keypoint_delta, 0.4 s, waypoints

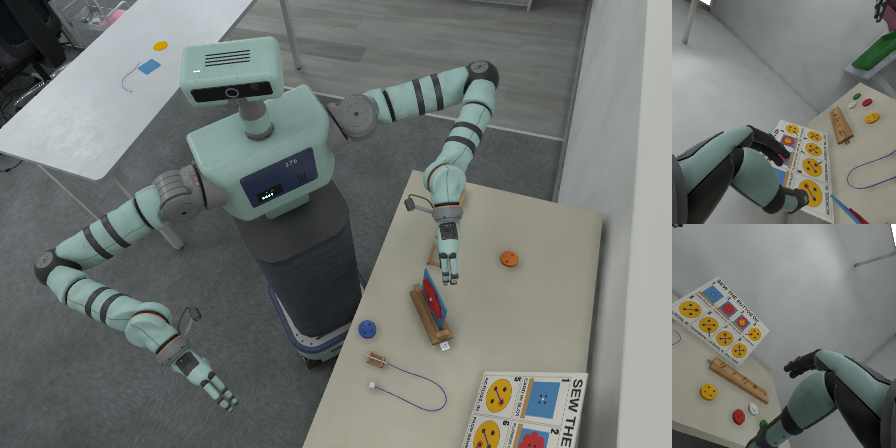R -337 876 173, 36 87 -34, 63 -50 -59, 81, tips 12 -11 103, 18 89 104, 4 90 105. L 141 855 404, 1 91 -42, -3 42 91, 42, tips 12 -12 104, 18 -67 105, 3 -66 105. Base. Camera 1149, -10 84 54, 99 12 0

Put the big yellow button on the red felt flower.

R574545455472501536467533511t501500500i500500500m500500500 L500500499500502505501499497t500500500i500500500m500500500 B500500500
